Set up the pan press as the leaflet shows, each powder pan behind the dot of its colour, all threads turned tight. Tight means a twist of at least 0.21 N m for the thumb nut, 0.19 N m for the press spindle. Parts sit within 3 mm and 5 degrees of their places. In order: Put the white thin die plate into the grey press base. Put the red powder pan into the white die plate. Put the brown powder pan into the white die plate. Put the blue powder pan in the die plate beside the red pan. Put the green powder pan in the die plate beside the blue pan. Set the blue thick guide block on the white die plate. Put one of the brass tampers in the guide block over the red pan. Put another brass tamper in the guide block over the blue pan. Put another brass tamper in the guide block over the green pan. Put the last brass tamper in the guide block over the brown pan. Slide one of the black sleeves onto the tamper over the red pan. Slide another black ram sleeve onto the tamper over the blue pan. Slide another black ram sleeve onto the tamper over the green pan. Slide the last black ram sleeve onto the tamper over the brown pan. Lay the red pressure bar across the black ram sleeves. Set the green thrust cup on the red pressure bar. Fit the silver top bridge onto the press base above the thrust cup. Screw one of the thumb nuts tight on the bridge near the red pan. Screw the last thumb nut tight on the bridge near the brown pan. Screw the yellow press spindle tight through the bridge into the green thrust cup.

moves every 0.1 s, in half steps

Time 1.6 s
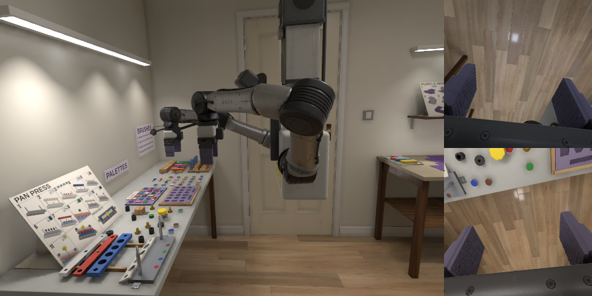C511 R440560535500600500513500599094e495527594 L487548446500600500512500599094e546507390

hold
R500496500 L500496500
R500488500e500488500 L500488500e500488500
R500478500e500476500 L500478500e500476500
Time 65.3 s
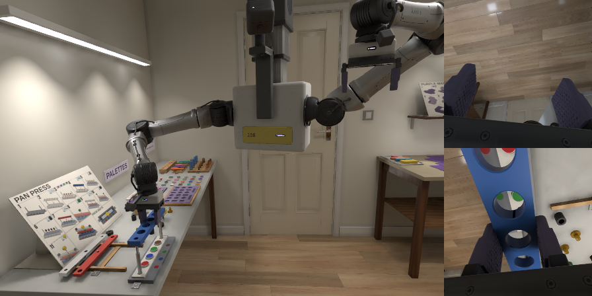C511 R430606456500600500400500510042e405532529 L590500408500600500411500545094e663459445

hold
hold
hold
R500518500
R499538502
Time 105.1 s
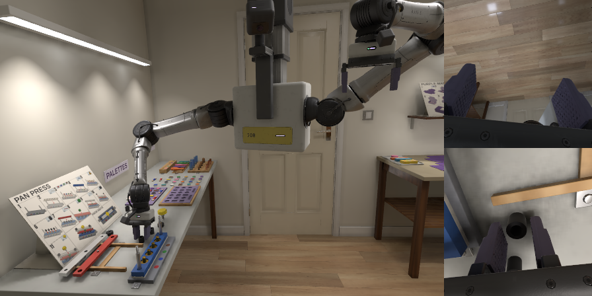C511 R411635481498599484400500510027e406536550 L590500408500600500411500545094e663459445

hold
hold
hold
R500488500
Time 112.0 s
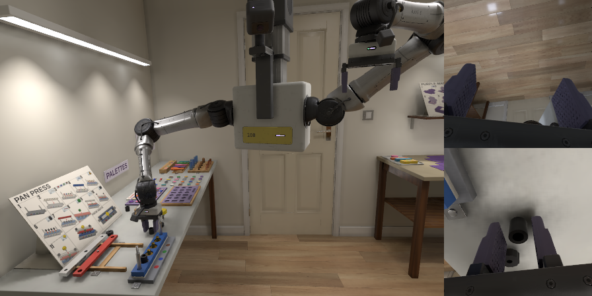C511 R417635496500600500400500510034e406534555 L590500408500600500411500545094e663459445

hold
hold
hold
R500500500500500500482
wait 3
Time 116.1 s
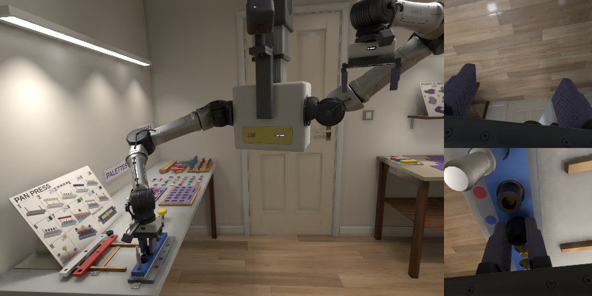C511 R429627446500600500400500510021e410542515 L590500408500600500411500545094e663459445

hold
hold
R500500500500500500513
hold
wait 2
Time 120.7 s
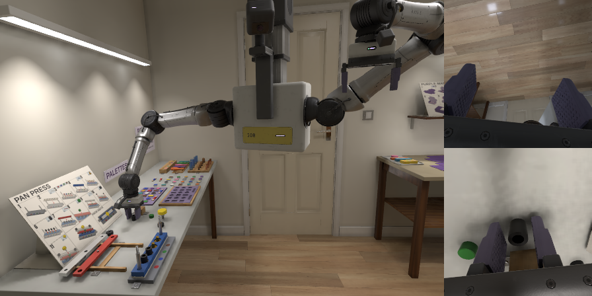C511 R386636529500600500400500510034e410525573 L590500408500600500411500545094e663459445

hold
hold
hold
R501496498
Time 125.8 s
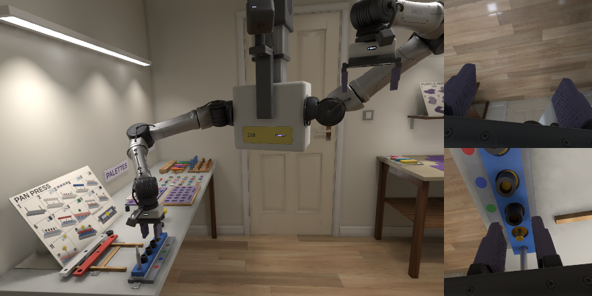C511 R428618459500600500401500511034e406537527 L590500408500600500411500545094e663459445

R462444560500504500500
R451462577500504500500
R446480587500504500500
R444490588500506500500
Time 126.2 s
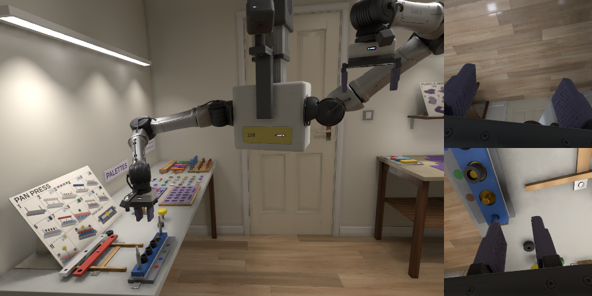C511 R418610475500600499401500514034e404530545 L590500408500600500411500545094e663459445

R443500590
R443504592502506501500
R443506590502506501500
R444504588500506500500
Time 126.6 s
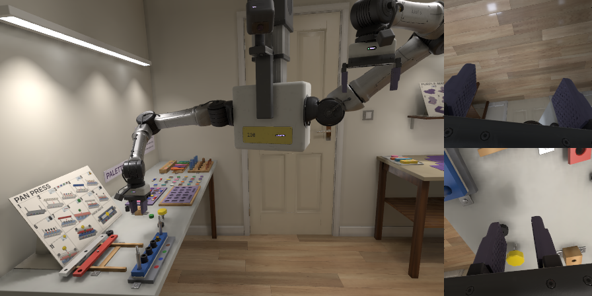C511 R408611492500600500402500517034e406525563 L590500408500600500411500545094e663459445

R443506590500506500500
R443506590500506500500
R443508590500506500500
R441508589500506500500
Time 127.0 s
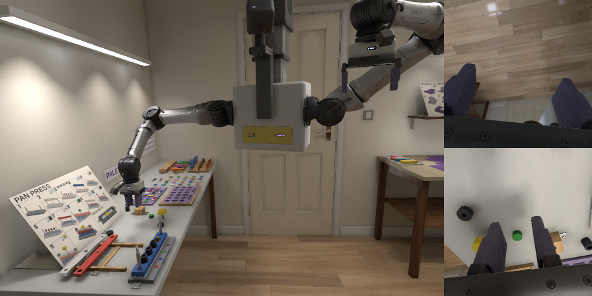C511 R394613513500600500402500522034e411519577 L590500408500600500411500545094e663459445

R443508590500506500500
R443508590500506500500e520488541 Le498500499
R443512590502506501500e519494535
R444516588500506500500
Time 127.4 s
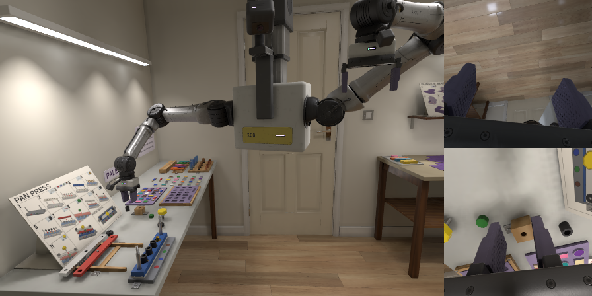C511 R382615532500600500404500527034e415517585 L590500408500600500411500545094e663459445

R444518586500504500500
R444522586500504500500
R450532581502504501500
R455538570501504502500
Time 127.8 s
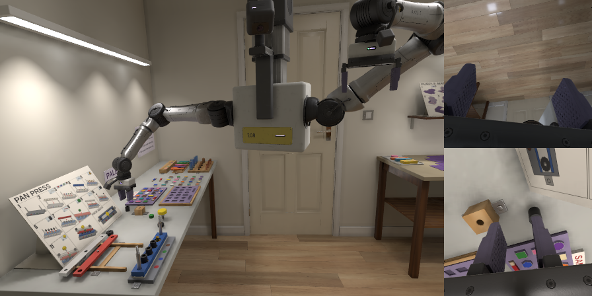C511 R371621550501600500404500529034e416516587 L590500408500600500411500545094e663459445

R470544548
R485542523
R496528507500500500500
hold
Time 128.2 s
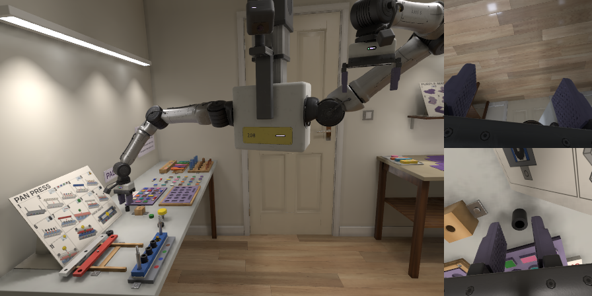C511 R368628555500600500405500530034e413519582 L590500408500600500411500545094e663459445

hold
hold
hold
hold
R500518500
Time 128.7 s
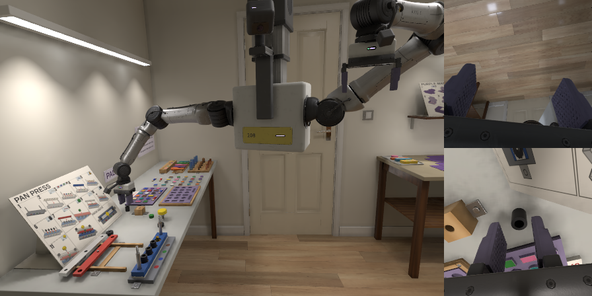C511 R368628555500600500405500530034e413519582 L590500408500600500411500545094e663459445

R498534499
R501540498
R500532500
R499520502
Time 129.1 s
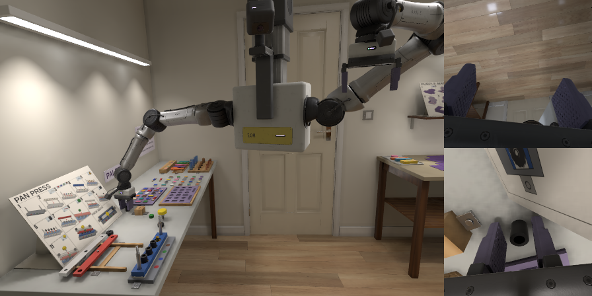C511 R368635555500600500405500530034e411523577 L590500408500600500411500545094e663459445

hold
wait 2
R500500500500500500482
hold
hold
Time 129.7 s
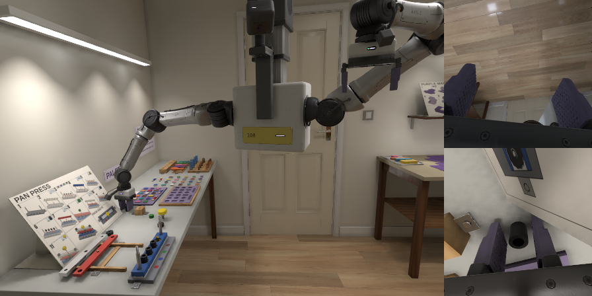C511 R368636555500600500405500530029e411523577 L590500408500600500411500545094e663459445

hold
hold
hold
R503488497
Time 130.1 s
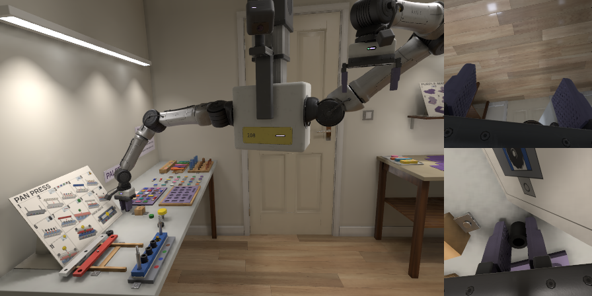C511 R368636555500600500405500530021e411523577 L590500408500600500411500545094e663459445

R504470495
R514454481
R530448459
R545448436
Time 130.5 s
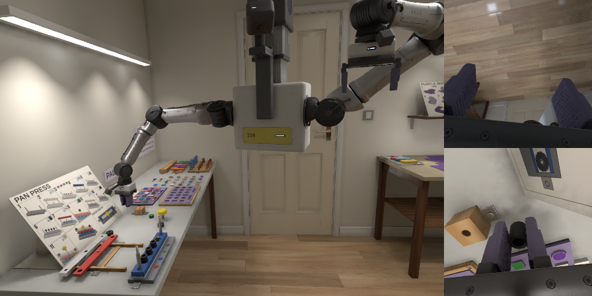C511 R372626549500600500405500530021e413519582 L590500408500600500411500545094e663459445

R553456424
R557462418
R557468418
R558472419
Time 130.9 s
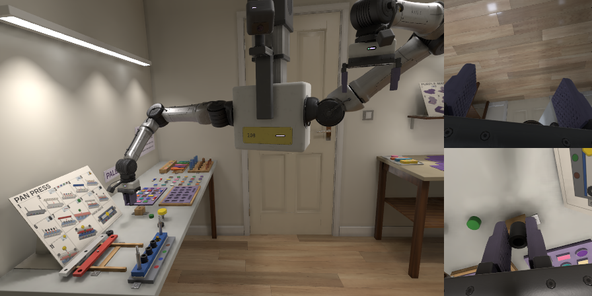C511 R384618532500600500405499530021e414517584 L590500408500600500411500545094e663459445

R559476417
R560478415
R560480415
R561482418
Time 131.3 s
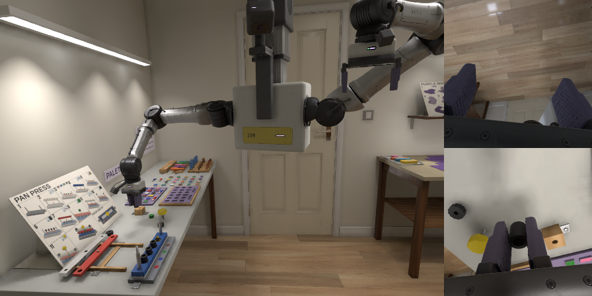C511 R396613514500600500405500530021e412519580 L590500408500600500411500545094e663459445

R559482417
R560480415
R560482415e477514441
R560482415
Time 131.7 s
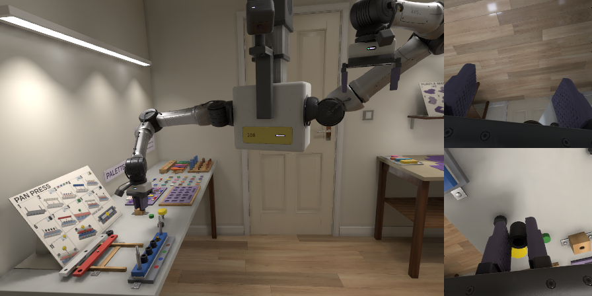C511 R408610499500600500405500530021e408522569 L590500408500600500411500545094e663459445

R560480415
R561482418
R561482418
R557490416e489514416
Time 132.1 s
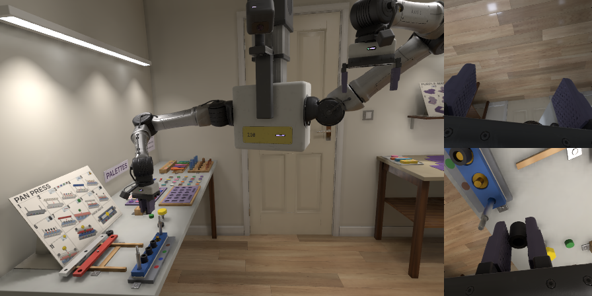C511 R422605479500600500405500530021e404526554 L590500408500600500411500545094e663458445

R554502422e493516415
R545524436e499524423
R534554455e504530437
R519568476e506532456
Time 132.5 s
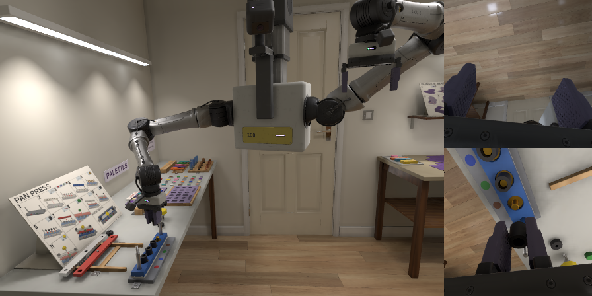C511 R430613466500600500405500530021e404531537 L590500408500600500411500545094e663459445

R507560491e506526473
R502542499
hold
R500504500
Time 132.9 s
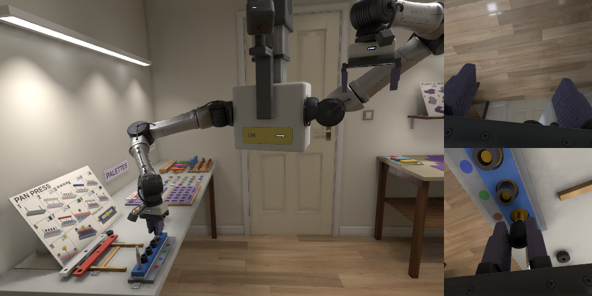C511 R431620466500600500405500530021e405535533 L590500408500600500411500545094e663459445

hold
hold
R499508502
R498514501
R500518500
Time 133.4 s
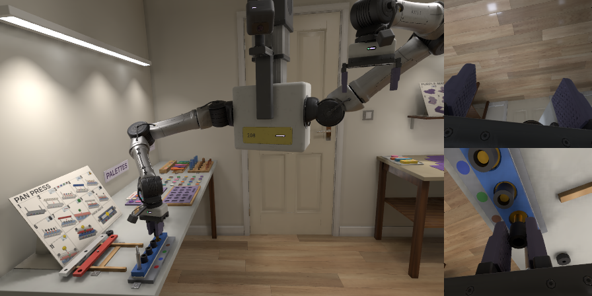C511 R431622466500600500405500530021e405536533 L590500408500600500411500545094e663459445

R500518500
R500518500
R500518500
R500518500
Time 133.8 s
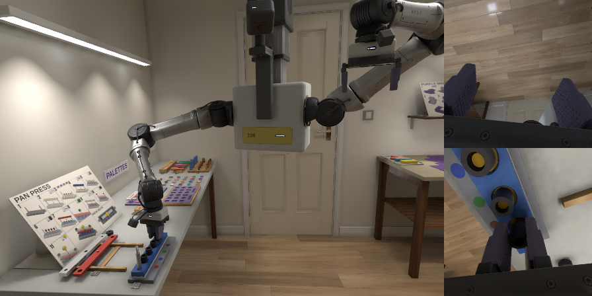C511 R431626466500600500405500530021e406537532 L590500408500600500411500545094e663459445

R500516500
R500510500
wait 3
R500502500500500500516
hold
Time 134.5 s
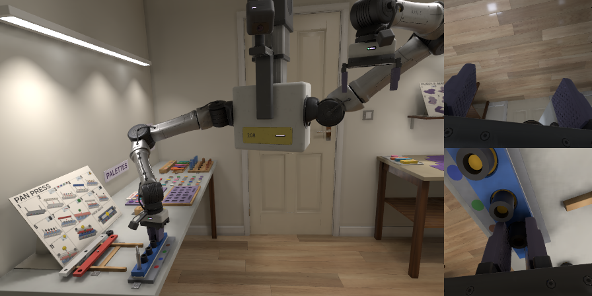C511 R431628466500600500405500530021e406538531 L590500408500600500411500545094e663459445

hold
R500500500
hold
hold
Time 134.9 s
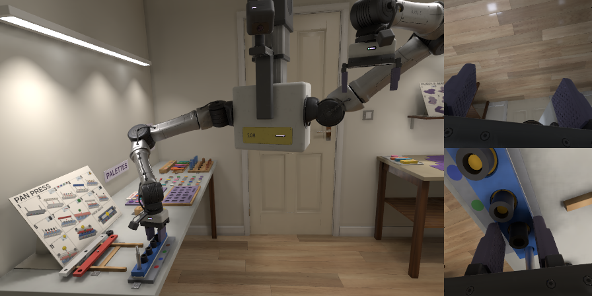C511 R431628466500600500405500530037e406539531 L590500408500600500411500545094e663459445

R500488500
R498466499
R480448496500498500500
R453442491500494500500
